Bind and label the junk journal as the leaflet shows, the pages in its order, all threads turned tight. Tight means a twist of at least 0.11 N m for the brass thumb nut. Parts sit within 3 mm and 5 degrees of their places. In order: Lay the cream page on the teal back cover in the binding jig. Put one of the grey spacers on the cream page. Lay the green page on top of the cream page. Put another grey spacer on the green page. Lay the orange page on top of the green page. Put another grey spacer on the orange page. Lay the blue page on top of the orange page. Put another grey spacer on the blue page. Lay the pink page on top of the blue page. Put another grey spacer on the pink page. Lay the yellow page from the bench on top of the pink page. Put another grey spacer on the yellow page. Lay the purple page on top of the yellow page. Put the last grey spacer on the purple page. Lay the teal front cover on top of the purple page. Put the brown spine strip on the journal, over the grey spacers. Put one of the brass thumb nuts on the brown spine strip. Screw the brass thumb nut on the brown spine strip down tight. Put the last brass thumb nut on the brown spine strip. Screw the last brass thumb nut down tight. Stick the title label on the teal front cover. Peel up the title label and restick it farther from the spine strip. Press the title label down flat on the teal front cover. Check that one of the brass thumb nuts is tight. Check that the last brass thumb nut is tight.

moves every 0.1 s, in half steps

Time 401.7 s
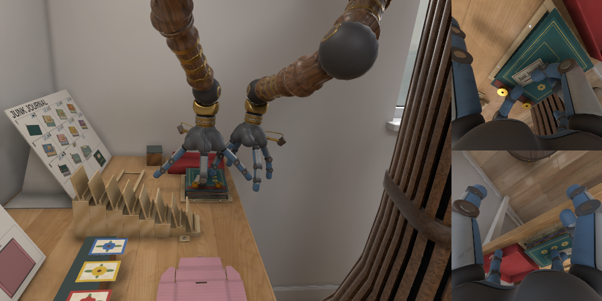C517 R519597500487599495408486463195t500390679i610500679m500609679r390500679e560494410 L487596478500600500493500600029t500525663i644500660m500476663r355500658e475460399

Rm500498501 Lm500499500
Lm500498501
Rm500499501 Lm500498501
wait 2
L499498497t500503500m500496500
L498498495
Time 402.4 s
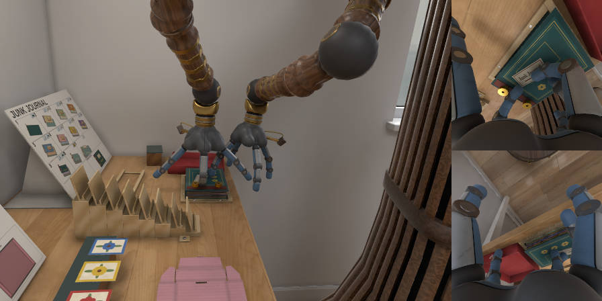C517 R519597500488599495408487463195t500390679i610500679m500609679r390500679e560494410 L487596478500600500493500600033t500526663i644500660m500474663r355500658e475460399

hold
Rm500499501
L502502501
L502506501
L503506499
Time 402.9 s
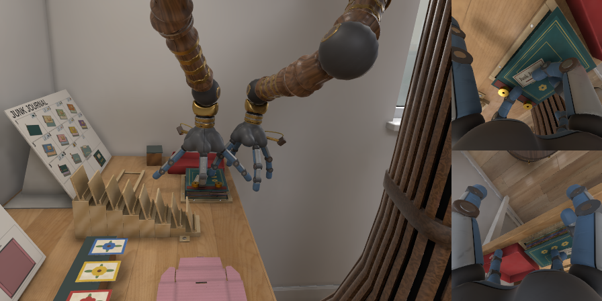C517 R519597500487599495408486463195t500390679i610500679m500609679r390500679e560494410 L487597478500600500493500600036t500528663i644500660m500472663r355500658e475460398

Rm500499500 L503504499
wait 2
L502502501
Rm499500500 L501502503
L501502503
L500502504m500500501
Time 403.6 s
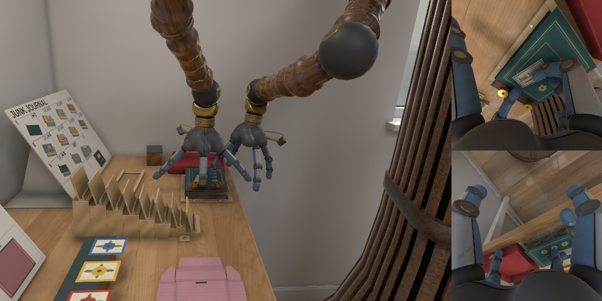C517 R519597500488599495408487463195t500390679i610500679m500609679r390500679e560494410 L487597478500600500493500600035t500527662i644500660m500472662r355500658e475461398

hold
Lt500502502
L501502503
hold
Rm501500500 Lt500503502m501501501
hold
hold
L501502503t500503502
L501500503
hold
Lt500502502
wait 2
L501500503
Lt500501502m502501500
Lm502501499
hold
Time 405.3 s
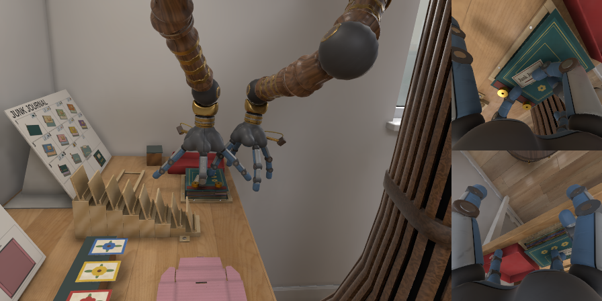C517 R519597500488599495408487463195t500390679i610500679m500610679r390500679e560494410 L487597478500600500493500600037t500528664i644500660m500472664r355500658e475460399

L502500501t500501501
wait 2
L502498501m501502498
Rm500499500
Lt500501500
hold
Lm500501500
Lt500499499
L502498501
hold
R502498501 L502496501t500503500m500497500
R504488502501500498500 L502486501t500505500m500494500
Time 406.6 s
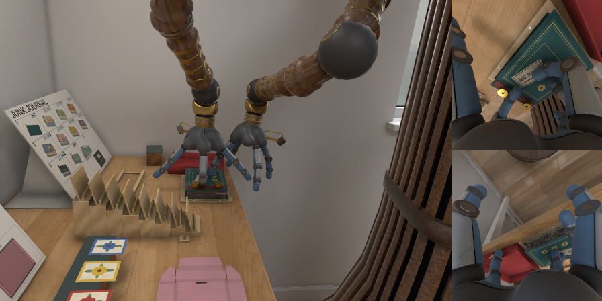C517 R519597500488599495408487463195t500390679i610500679m500610679r390500679e560494410 L487596479500600500493500600038t500530663i644500660m500472662r355500658e475460399

R508476506502500496500 L500474500m500493500
R515466520503498495500 L501474498500490500500m500496501
R521462535m500501500e486510515 L502478496498482499500
R530466557499500497500e479528530 L501488498498486499500
R539472575e471540546 L502496501500492500500m500501500
